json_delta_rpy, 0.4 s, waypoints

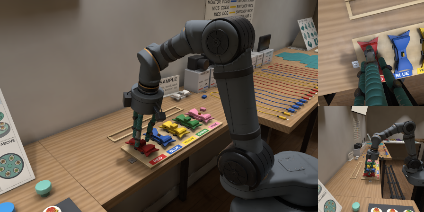R 520 151 916, 22 1 -97, 50 -86 11, 37. Base. Camera -52 613 1383, 65 -63 -43, -69 -72 0

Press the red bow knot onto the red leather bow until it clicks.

{"arm": {"position": {"x": 0.1, "y": -0.2, "z": 0.1}, "grip": 0.22}, "base": {"forward": 0.0, "left": 0.2, "turn_left": 0.0}}
